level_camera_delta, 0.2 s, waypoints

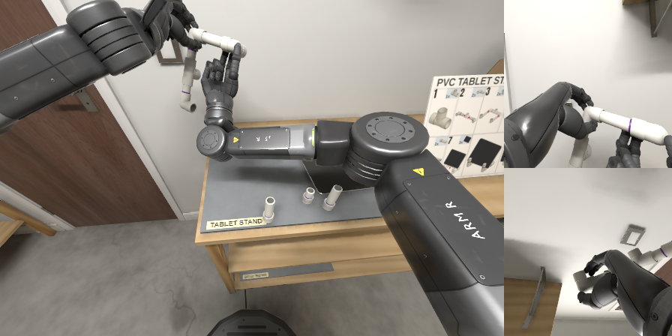R -43 85 467, 31 -89 34, -38 21 90, 41, tips 14 19 124, 22 73 125, 7 75 126, -10 43 56, -22 42 51. L -139 61 510, 41 51 76, 33 69 -64, 26, tips 15 -26 124, 24 -67 125, 6 -67 126, -10 -43 56, -22 -42 50. Base. Head 0 35. Camera 409, 0 71 71, 100 0 0

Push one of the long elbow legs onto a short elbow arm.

R500500500500500500519t500488499i501512500m499512499r500499504l501498503 L500500500500500500485t501480494i498510497m500508497r500500500l501501501 E499501
